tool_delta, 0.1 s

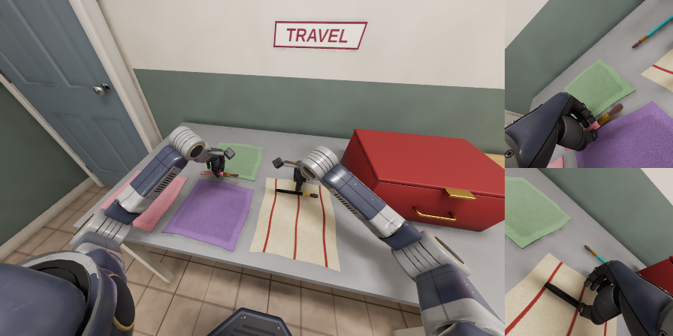R 173 485 435, 0 100 1, 17 -1 98, 32, tips 15 23 124, 21 70 125, 4 70 125, -13 71 121, -28 72 109. L -129 455 468, 0 100 0, -21 0 -98, 9, tips 15 -33 125, 21 -58 126, 4 -58 125, -12 -55 122, -28 -55 109. Base. Head 12 43. Camera 1336, 0 68 73, 100 0 0

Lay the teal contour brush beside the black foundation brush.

R491529484497501502501t500500500i500500500m500500500r500500500l500500500 L500500500500500500491t499483494i499512495m500503499r500503499l500499500 B500500500
